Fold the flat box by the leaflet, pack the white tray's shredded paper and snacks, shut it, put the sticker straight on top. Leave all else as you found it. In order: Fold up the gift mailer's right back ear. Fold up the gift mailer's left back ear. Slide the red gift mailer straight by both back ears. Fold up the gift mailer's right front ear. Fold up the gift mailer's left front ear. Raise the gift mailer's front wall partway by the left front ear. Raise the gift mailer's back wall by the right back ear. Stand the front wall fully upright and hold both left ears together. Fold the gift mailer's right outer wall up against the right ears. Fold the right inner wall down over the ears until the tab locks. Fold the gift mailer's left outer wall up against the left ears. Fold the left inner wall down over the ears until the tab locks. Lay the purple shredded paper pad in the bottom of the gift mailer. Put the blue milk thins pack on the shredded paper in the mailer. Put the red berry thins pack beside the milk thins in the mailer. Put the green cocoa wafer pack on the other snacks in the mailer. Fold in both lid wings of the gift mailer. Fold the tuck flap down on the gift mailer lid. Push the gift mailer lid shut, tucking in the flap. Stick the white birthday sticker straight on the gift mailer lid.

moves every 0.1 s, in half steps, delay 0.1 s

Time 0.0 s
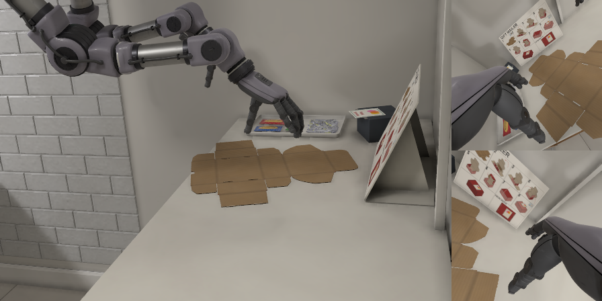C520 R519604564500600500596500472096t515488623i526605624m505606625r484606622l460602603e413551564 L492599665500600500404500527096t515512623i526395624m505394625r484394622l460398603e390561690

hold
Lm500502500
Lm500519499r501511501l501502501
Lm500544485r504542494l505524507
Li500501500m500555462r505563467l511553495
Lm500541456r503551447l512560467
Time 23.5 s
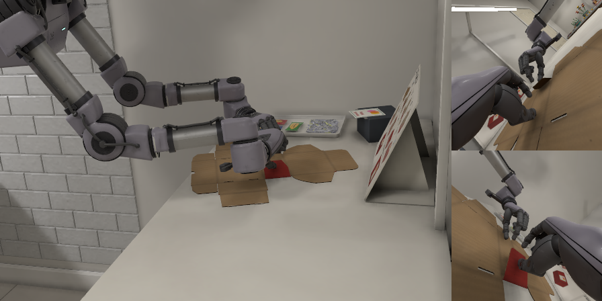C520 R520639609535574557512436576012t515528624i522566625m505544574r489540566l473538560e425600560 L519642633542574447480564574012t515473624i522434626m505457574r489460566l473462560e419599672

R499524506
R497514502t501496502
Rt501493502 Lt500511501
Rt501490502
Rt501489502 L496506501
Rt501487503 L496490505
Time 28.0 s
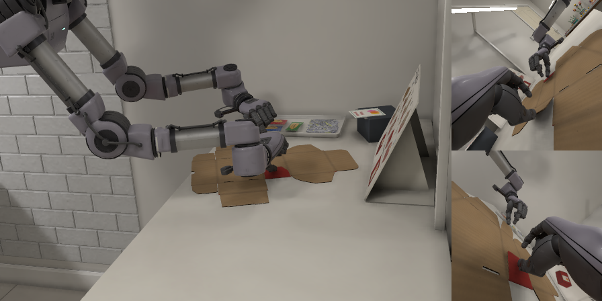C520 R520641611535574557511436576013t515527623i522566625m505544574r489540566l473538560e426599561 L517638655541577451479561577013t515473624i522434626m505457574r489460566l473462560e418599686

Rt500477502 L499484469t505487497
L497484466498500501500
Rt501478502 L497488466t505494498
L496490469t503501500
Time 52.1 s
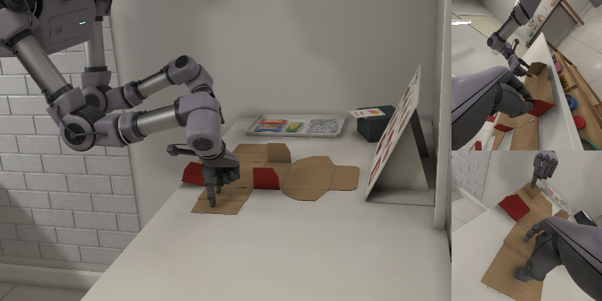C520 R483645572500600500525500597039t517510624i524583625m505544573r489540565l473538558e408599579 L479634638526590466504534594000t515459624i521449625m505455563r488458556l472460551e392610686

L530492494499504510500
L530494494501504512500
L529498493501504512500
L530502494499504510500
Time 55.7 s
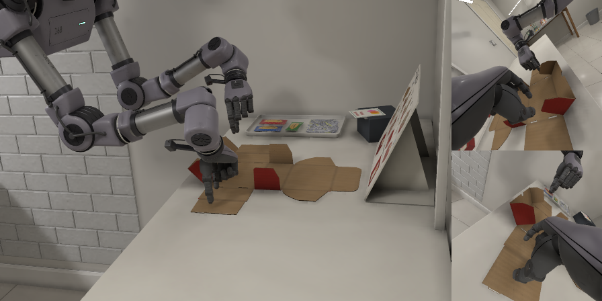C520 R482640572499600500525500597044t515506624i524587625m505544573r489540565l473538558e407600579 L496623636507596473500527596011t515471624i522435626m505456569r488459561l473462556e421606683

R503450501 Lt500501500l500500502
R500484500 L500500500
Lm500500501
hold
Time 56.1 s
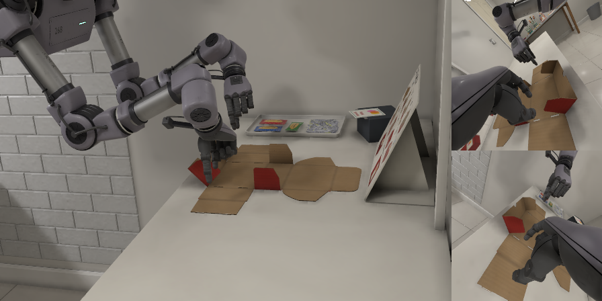C520 R483629572500600500525500597046t515505624i524589625m505544574r489540566l473537559e409599578 L497621636509596474499526597012t515473625i522434626m505457574r489460565l473462559e420606682

R500500500
R500500500
L502500499
hold
hold
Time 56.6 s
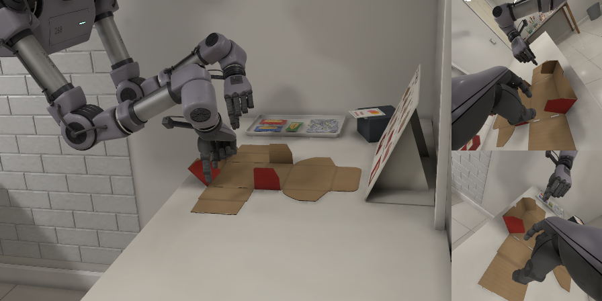C520 R483629572500600500525500597047t515505624i524589625m505544574r489540566l473537559e409599578 L497621636509596474499526597012t515473625i522434626m505457574r489460565l473462559e421606682

L500502500
hold
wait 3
L503500501
hold
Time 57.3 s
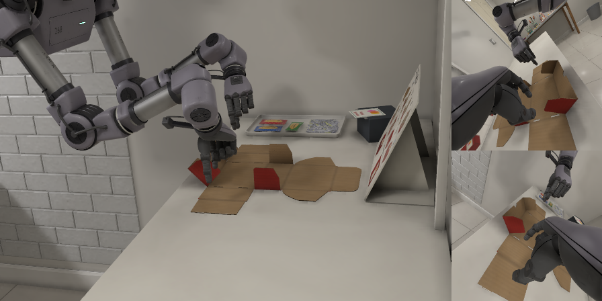C520 R483629572500600500525500597047t515505624i524589625m505544574r489540566l473537559e409599578 L497621636509596474499526597012t515473625i522434626m505457574r489460565l473462559e421606682

hold
hold
R520492508508508490500t500501500i500496500 L509510513510508501500t500502500i500498500
R539484519517516482500t500505500i500493500 L517518529518518502500t500505500i500495500
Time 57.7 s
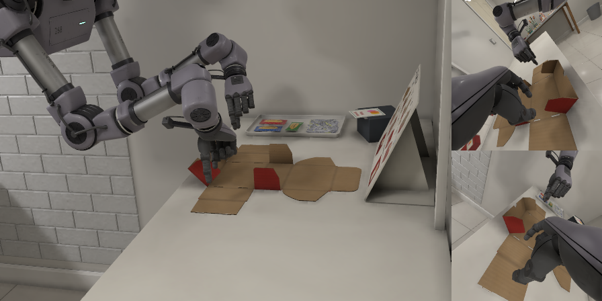C520 R483629572500600500525500597046t515505624i524589625m505544574r489540566l473537559e409599578 L498622636508596475500525597012t515473625i522434626m505457574r489460565l473462559e421606682

R549480523521520477500t500508500i499490500 L523520535521522503500t501509500i501492500
R547482524522520476500t500510500i499490500 L523520535522522504500t500511500i501490500
R544484523522520478500t500510500i499489500 L520520534521522506500t500511500i501489500
R549486523520520480500t500509500i499489500 L519522533519522504500t500511500i501489500
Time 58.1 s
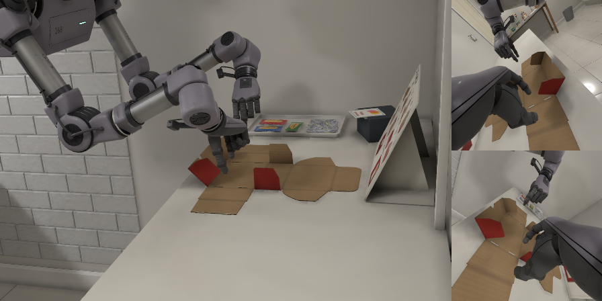C520 R493625577517597514537481591032t515513625i523577625m505544574r489540566l473537559e407599576 L502626644503599489515510598027t515483625i523424626m505457574r489460565l473462559e430603684

R561494520517516482500t500507500i500494500 L517532529517518503500t500511500i501489500
R570506516512512485500t500508500i500496500 L511544519514514503500
R575518508506506491500t500501499i500496499 L506554508
R572528503t501514497i499483496m500500498r500500498l500501499 L503558501
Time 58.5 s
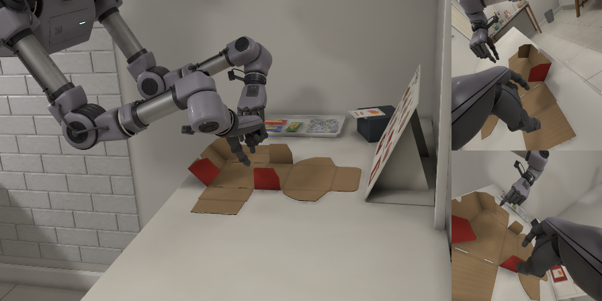C520 R507625581530593522543467584018t515523625i522568625m505544574r489540566l473537559e410598577 L505634650500600500527500596045t515495625i524412626m505457574r489460565l473462559e437599684

R550534500t500501500i500499500m500500501r500500501l500500501 L500552500
R526540499t499502501m500500501r500500501l500500501 L500542500
R507542500t500507499i500496499m500500499r500500499l500500499 L498534501
R500536500t499499500i500502501m500501500r500500499l500501500 L498530501
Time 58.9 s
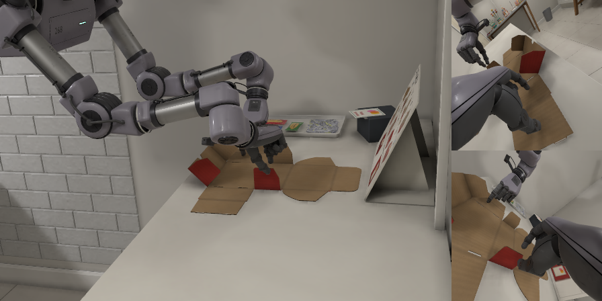C520 R517632581531593522543466583012t515527624i522565625m505543574r489540566l473537560e419592577 L505644650500600500527500596046t515496625i524412626m505457574r489460565l473462559e437600684

R500524500t500498500m500500501r500501500 L500518500
Rm500500501r500500501l500500501 L497518499
hold
Ri500501500
hold
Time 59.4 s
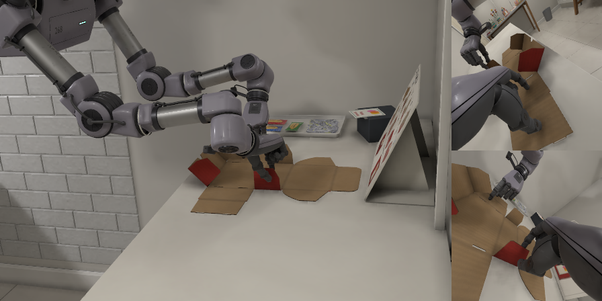C520 R517636581531593522543466583013t515527624i522565626m505544574r489540566l473538560e419591577 L506645650500600500527500596046t516496625i524411625m505457574r489460565l473462559e437599684

Lt498500500
hold
R496500498
hold
Lt497500500
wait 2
Rt500503500i500497500 Li500501501
Rt500504500i500495500
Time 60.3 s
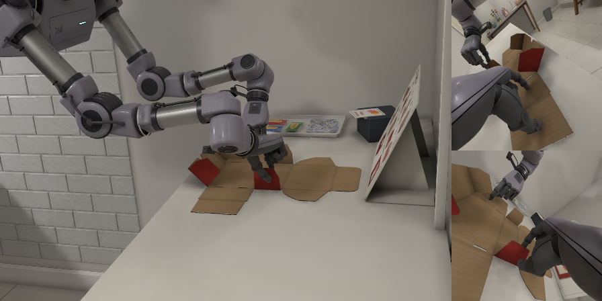C520 R516636581531593522543466583013t515527624i522566626m505544574r489540566l473538560e419592577 L505645650500600500527500596047t516496624i524411625m505457574r489460565l473462559e437599684

Rt500504500 Lt497499499
Rt500504500i500495500 Lt496499499
Ri500495500 Lt499496500i500504500
Rt500503500i500495500 Lt500489501i499510500m500500497r500500498l500500498
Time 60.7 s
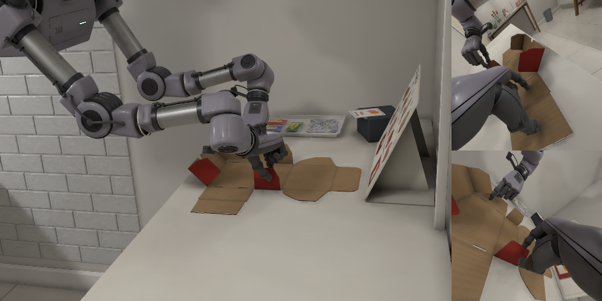C520 R517636581531593522543466583006t515531624i522560626m505544574r489540566l473538560e419592577 L505645650499600499527501596047t515496624i524412626m505457574r489460565l473462559e437599684

Rt500503500i500495500 Lt501488501i499512500r500500497
Rt500504500i500495500 Lt500490501i499509500m500500497l500500497
Ri500494500 Lt500493500i499507500m500500497r500500497
Rt500504500 Lt500494500i499506500m500500497r500500497l500500498
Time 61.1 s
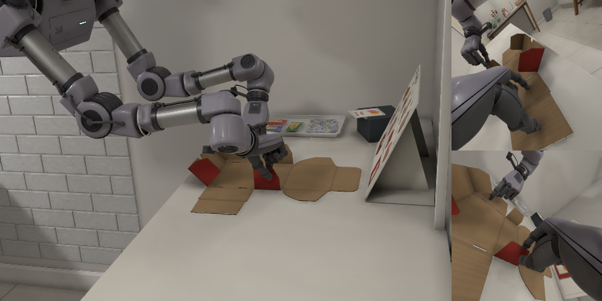C520 R517636581531593522543466583000t515536624i521553626m505544574r489540566l473538560e419592577 L505645650500600500527500596045t515494624i524412626m505457571r489460562l473462556e437599684

Rt500504500i500496499 Lt500496500i500504500m500500497l500499498
Rt500504500 Lt500498500i500503500r500499499
Rt500501500i500496499 Li500502500l500499500
Rt500505498i499492497m500500498r500500498l500500498 Lt500500501m500500501r500499502l500500501
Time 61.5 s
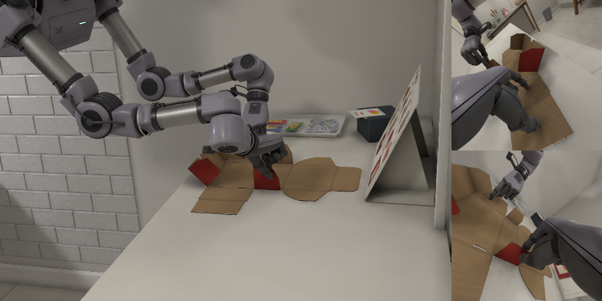C520 R517636581531593522543466583000t515538625i521551626m505544574r489540566l473538560e419592577 L505645650500600500527500596043t515493624i524412625m505457568r489459560l473461554e437599684

Rt501509496i499487495m500500497r500500497 Lt500501500i500502500m500500502r500500502l500501502
Rt501511496m500500497r500500497l500500497 Li500501500m500500503r500500502l500501502
Rm500500497r500500497 Lr500501502
R498498501m500500497r500500497l500500498 Lm500500502l500500502
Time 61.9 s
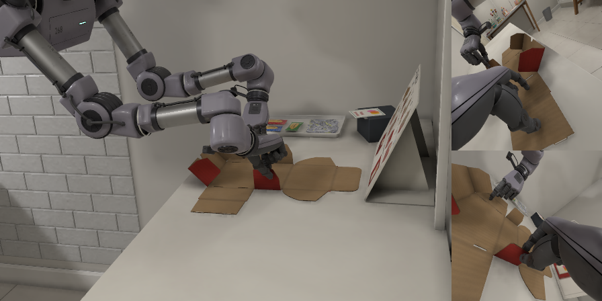C520 R517636581531593522543466583000t514538624i521549625m505544571r489540563l473538557e419592577 L506645650500600500527500596044t516494624i524412625m505457570r489459562l473462556e437599684

R489492502t502511496m500500497r500500497l500500498 Lr500500502
R482486505499500498500m500500497r500500497l500500498 Lm500500502r500500501
R474486508
R471488507m500500497r500501497l500501498 Lt499501501
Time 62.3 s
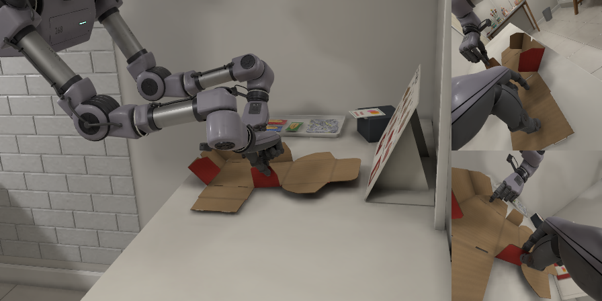C520 R515634582532592521543466584000t514538624i521549625m505544567r489540559l473538555e417593577 L506645650500600500527500596044t516493624i524412625m505457572r489460564l473462558e437599684

R469490508499502498500
R469492508t504510497m500500497l500501498 Lr500500501
R468496509r500501499l500501498
R468500509502500499500
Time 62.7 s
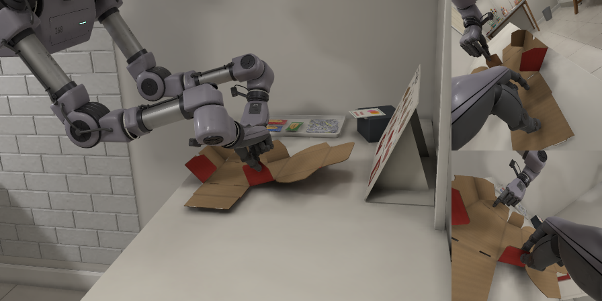C520 R509632583533592520544466583000t513539624i521549625m505544564r488541557l473539553e410598580 L506645650500600500527500596044t515494625i524412625m505457573r489460565l473462558e437599683

R468502509501500497500m500501499r500502499l500501499
R468506509
R468508509500500500500
R468512509500500500500
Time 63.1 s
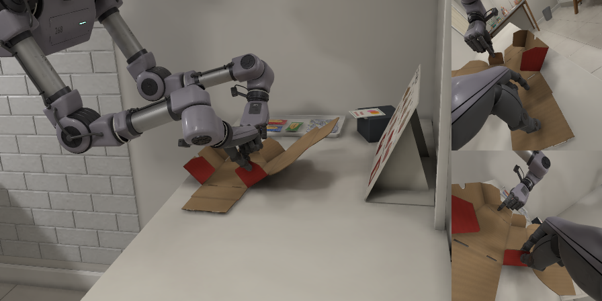C520 R502632585535592519544466583000t513538624i521549625m505545563r488543556l472540551e402603582 L506645650500600500527500596044t515494625i524413625m505457573r489460565l473462558e437599683

R471514510499500498500
R471518510
R472524509500500500500
R474528508502502499500
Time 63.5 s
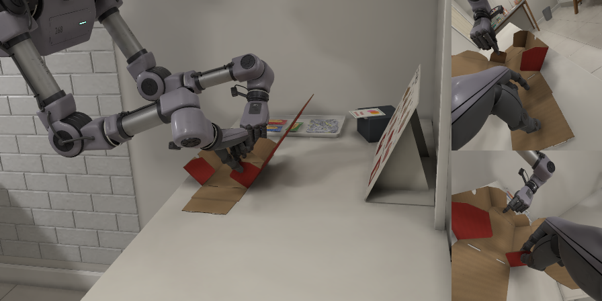C520 R498633586536591518544466583000t513539623i521549625m505545563r488543556l472540551e398605584 L506645649500600500527500596044t515494625i524413625m505457573r489460565l473462558e437599684

R480526506506510498500t506510497i499489495
R488524503512522499500
R491522501517528501500
R493520500517528501500
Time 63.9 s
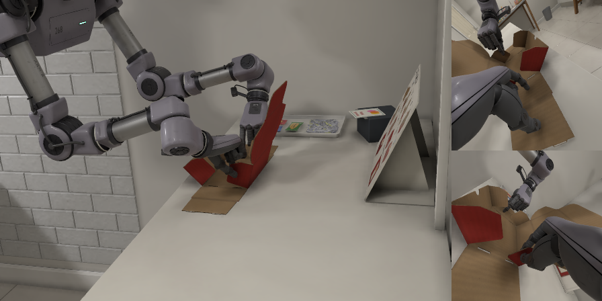C520 R494637587540590519552461576000t514539623i521549625m505545563r488543556l472540551e391607586 L506645649500600500527500596044t515494625i524413625m505457573r489460565l473462558e437599684

R494518499510518501500
hold
hold
hold
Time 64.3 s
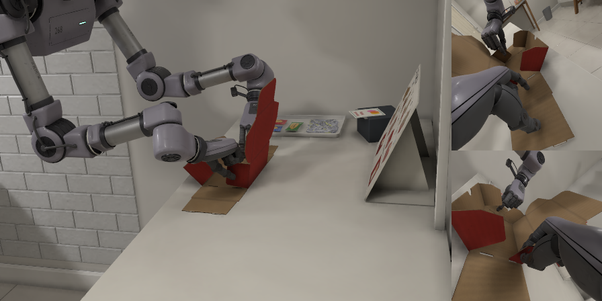C520 R494638587542589520559457568000t514540623i521550625m505545563r488543556l472540551e386608587 L506645649500600500527500596044t515494625i524413625m505457573r489460565l473462558e437599683

R501510502t505511496i499486494
R501512502t505517493i498479490 L495516503
Rt506518493 L495506503
L493488504
Rt507519493 L495454503
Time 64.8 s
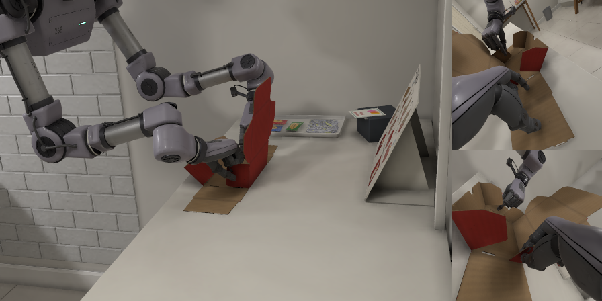C520 R494639587541589520560457568000t513540623i520548625m505545563r488543556l472540551e386609588 L505645650500600500527500596044t515495625i524413625m505457573r489460565l473462558e437600684

L499428503t500501500i500499501m500500502r500500501l500500502
L503446501
L500478500i500499500m500500501l500500501
hold
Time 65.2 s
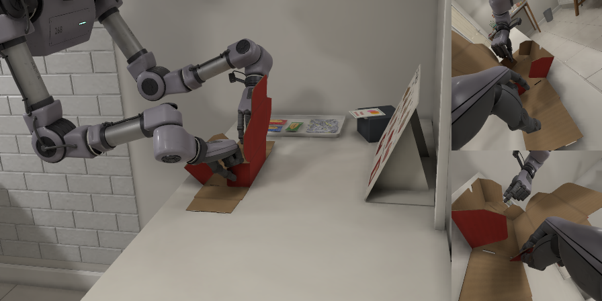C520 R494639587542589520560457568000t513540623i520548625m505545563r488543556l472540551e386609588 L505634650500600500527500596045t515495625i524412626m505457574r489460566l473462560e437599684

Rt508518493
hold
L497494507
Rt509519492 L492480517500502500500
L491476518
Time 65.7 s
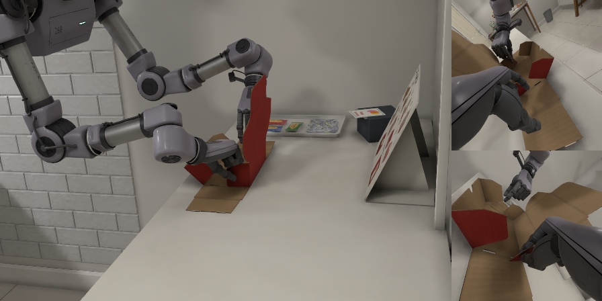C520 R494639587541589520560457568000t513540623i520548625m505545563r488543556l472540551e386608588 L505633650500600500527500596046t515495625i524412625m505457574r489460566l473462560e437599684

L495488511500502500500
hold
hold
hold
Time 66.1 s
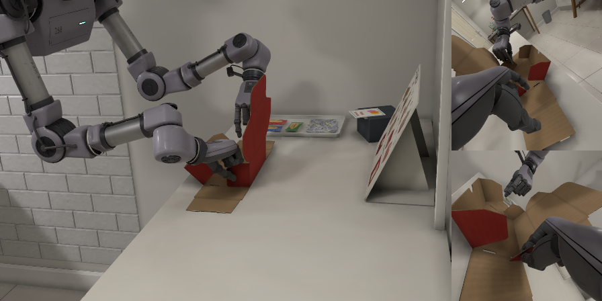C520 R494639587542589520560457568000t513540623i520548625m505545563r488543556l472540551e386608587 L504630653500600500528500596046t515495625i524412625m505457574r489460566l473462560e437600686

Lt505498500i500497500m500500501
Lt531481499i502484497m500501515r500501507l500501501
Lt552455486i504464488m500471545r500492534l500501514
Lt550433468i505455477m500418544r497450553l496477540
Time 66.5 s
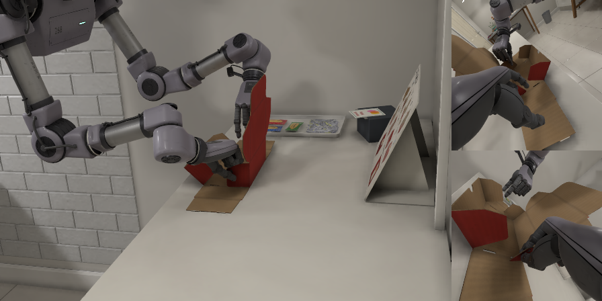C520 R494639587542589520559457568000t513540623i520548625m505545563r488543556l472540551e386608587 L504630653500600500528500596038t546478624i526394622m505455595r489461578l473464563e437600686

Lt517425455i504465477m500398514r492406531l487433536
Rt510519492i498480489 Lt487441462i502481484m500423486r491406496l483418510
Lt480468479m500468482l487439486
Lt488489494i500497496m500490491
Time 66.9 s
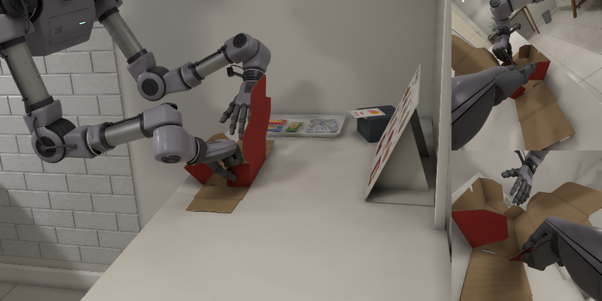C520 R494639587542589520559457568000t513541623i521549625m505545563r488543556l472540551e386608587 L504630653500600500528500596029t561400576i530358599m505353609r481361603l457385592e437600686

Rt509518492 Lt495497498m500493493r499495494l498493493
Lt497498499
L488508501489498495500i500499499
L473516499478498488500t499499500
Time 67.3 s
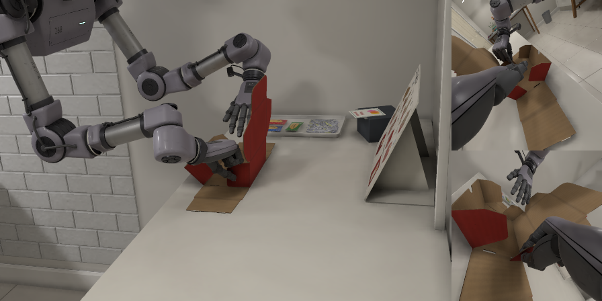C520 R494639587542589520559456568000t514541623i521549625m505545563r488543556l472540551e386608587 L504630652501600499528501596029t556397574i530357597m505346602r480356597l456378585e437600686

L461522502471498486500
Rt510518493 L460522500468498485500
L463520498467498483500
L463522498468498485500
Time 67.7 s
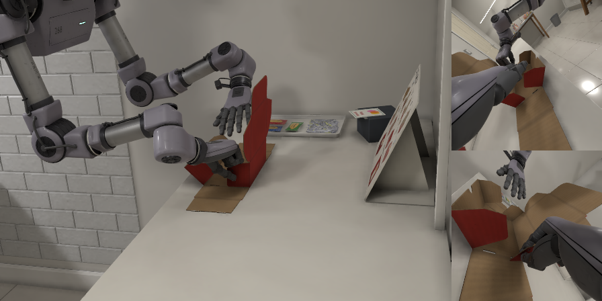C520 R494639587542589521559456568000t514541623i521549625m505545563r488543556l472540551e386608587 L496635652511597478527518595029t555396574i530357597m505346602r480356597l456378585e425606696

L463524498468498485500
L463522498468498485500
L465522497468498485500
L470524498472498487500
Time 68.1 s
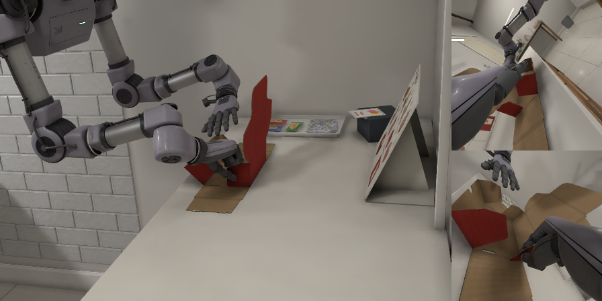C520 R494639587542589521559456568000t514541623i521549625m505545563r488543556l472540551e386608587 L488639650523586455529538588029t555396574i530357597m505346602r480356597l456378585e409609711

L488526496479498490500
L508528494489498495500
L516524494
L514516496
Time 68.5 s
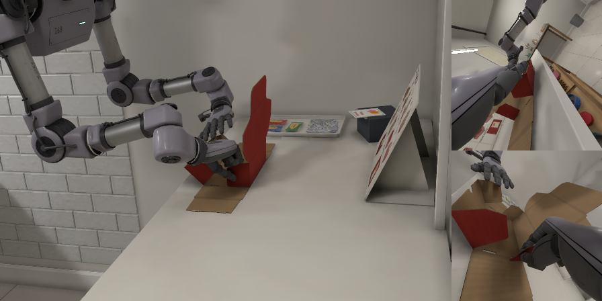C520 R494639587542589520559456568000t514541623i521549625m505545563r488543556l472540551e386608587 L488644649528580447530545584029t555396574i530357597m505346602r480356597l456378585e406609713

L511512498500500500500
L511510498
Rt511518492i498478489 L514508493497506507500
L520506487496512515500
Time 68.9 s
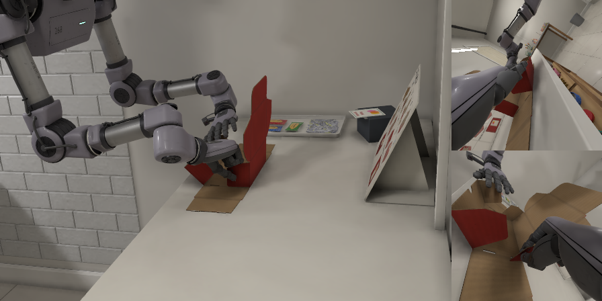C520 R494639587542589520559457568000t514541623i521549625m505545563r488543556l472540551e386608588 L490647648526580446530547583029t555396574i530357597m505346602r480356597l456378585e411609711

L526504485495514518500m500501501
L523506485495514518500m500500499
L523508485495514518500m500500499
L523510485496516519500i500501501m500500499
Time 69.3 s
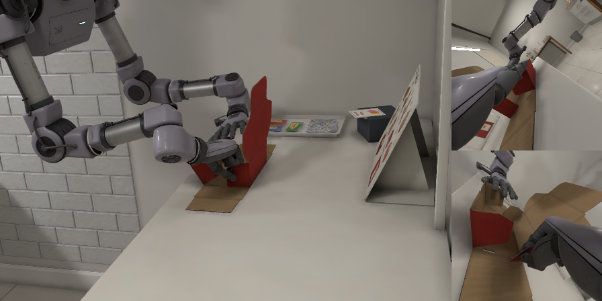C520 R494639587542589520559457568000t514540623i521549625m505545563r488543556l472540551e386608588 L494648645511580441532553578029t556396574i530356596m505347602r480356597l456378585e421607707

L523512485498516518500
L522516486499516517500i500501502
L518518488502518518500
L516520492505518518500
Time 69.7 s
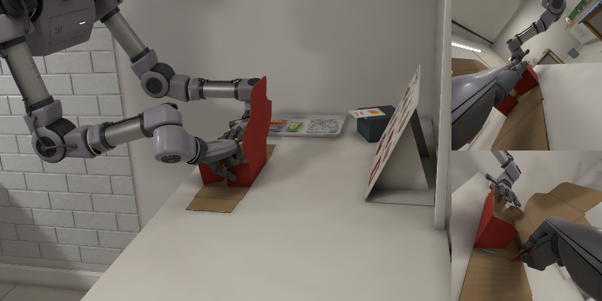C520 R494639587542589520559457568000t514540623i521549625m505545563r488543556l472540551e386608588 L499650641490578439534561572030t556396574i531353593m505347602r480356597l456378585e442598698

L508518497510516515500
L499516506517512508500l501502503
L494516506515506504500l501503503
Li499504505
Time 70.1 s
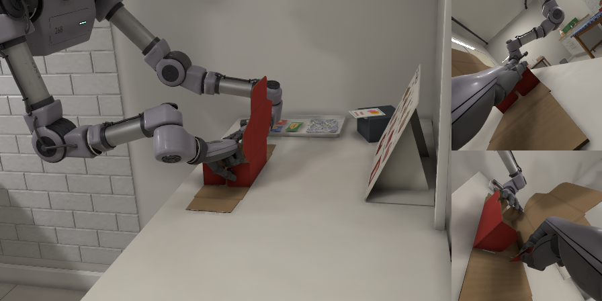C520 R494639587542589520559457568000t514540623i521548625m505545563r488543556l472540551e386608588 L500651641480580444537559572030t556396574i531354594m505347602r480356597l455375581e451591693

L493516504l501504505
L493518504508498504500l501505505
L493518504i499505505l501505505
Li499505505l501506506
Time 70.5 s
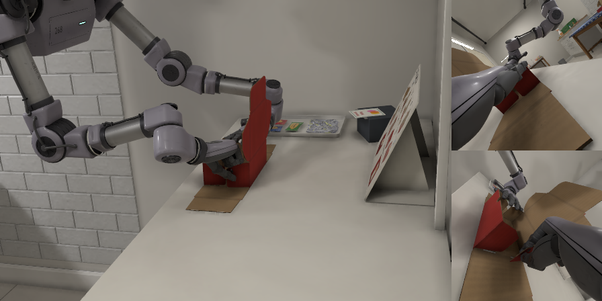C520 R494639587542589520559457568000t514540623i521548625m505545563r488543556l472540551e386608588 L501651641480581444538559572029t556396574i530355595m505347602r480356597l455375581e452591693

L492518506508498504500i499505506l501506506
L493518504507496503500i499504505l502507506
L495520503504494499500i499504504
L495518503504494499500i499504505l501505504
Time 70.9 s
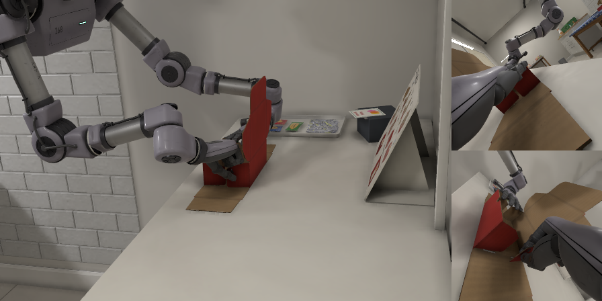C520 R494639587542589520559457568000t514540623i520548625m505545563r488543556l472540551e386608588 L501651641481581444537559572029t556396574i530356596m505347602r480356597l456377584e451591693

Li499505506l500501500
Ll500501502
Ll500499499
Li499507508l501502503
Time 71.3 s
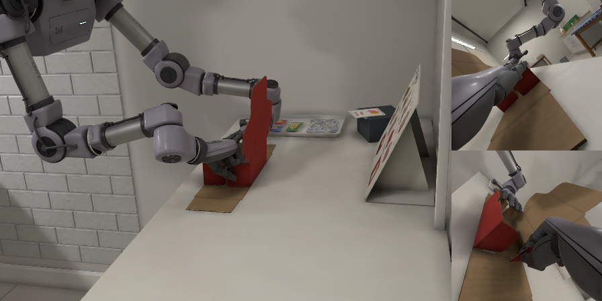C520 R494639587542589520559457568000t514540623i521548625m505545563r488543556l472540551e386608588 L501651641482581444536559572030t556396574i531355595m505347602r480356597l456378584e450592694

Li499508508l500500501
Li499508508l501503504
L495516503504500499500i499507508
L495516503506502501500l501504505
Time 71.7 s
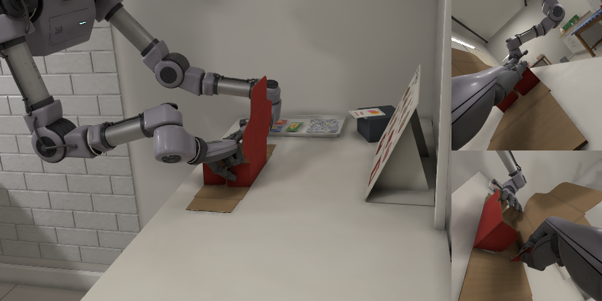C520 R494639587542589520559457568000t514540623i521548625m505545563r488543556l472540551e386608588 L501651641482581444536559572028t556396574i530358597m505347602r480356597l456377584e450592694

L495516503507502503500
Ll501502503
Ll501503504
Ll501504505
hold
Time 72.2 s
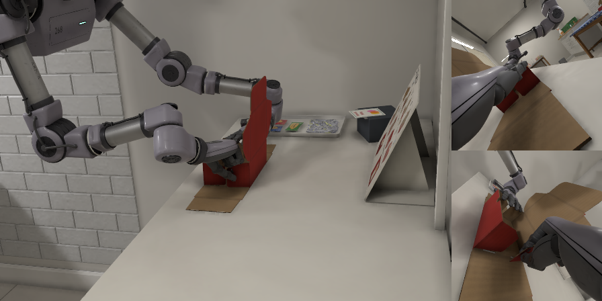C520 R494639587542589520559457568000t514540623i521548625m505545563r488543556l472540551e386608588 L501651641481581444537559572029t556396574i530356596m505347602r480356597l455377584e451591693

Li499508508
Rt511517494i499482491 Ll501505506
R499500503503502501500t504507498i499492497
R501494504503504501500t500499500i500501500 Li499507508
R499490506
R499484506 Li499506507
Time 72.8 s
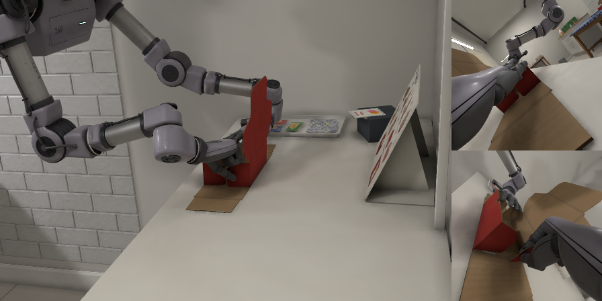C520 R494639587542589520560456567000t513539623i521549625m505545563r488543556l472540551e386609588 L501651641481581444537559572028t556396574i530358598m505347602r480356597l456377584e451591693

R493460504500498500500t502501499i500502500 Li499506507l501505506
R487430499500496500500t502500499i500504500 Li499506506
R479438483503486501500t503497499i501513501m500499502r500499502l500499502
R471468464504474499500t505493500i502519499m500499506r500498506l500499504
